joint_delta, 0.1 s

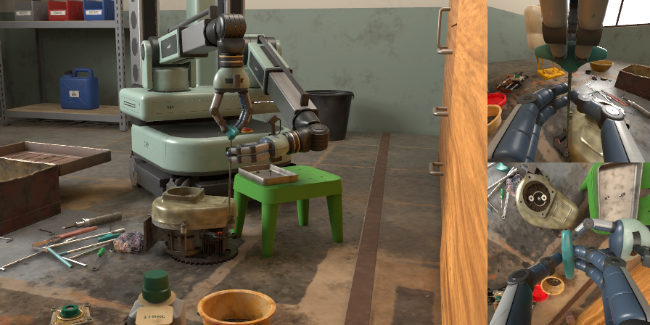R joints 6 97 198 0 -97 -90, 661 -237 359, 0 0 -100, 12 99 0, 15, tips 0 -17 146, 12 14 147, -12 15 147. L joints -14 72 264 87 -79 -17, 660 -232 288, -8 -99 -11, -100 8 0, 0, tips 0 9 145, 12 -8 146, -12 -7 147. Torso joints 18. Camera 1989 -900 585, -87 45 -21, 46 89 0

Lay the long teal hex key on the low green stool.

R500515502500485502512t500494499i500507499m500506499 L500500500500500500501t500489495i500509496m500510496
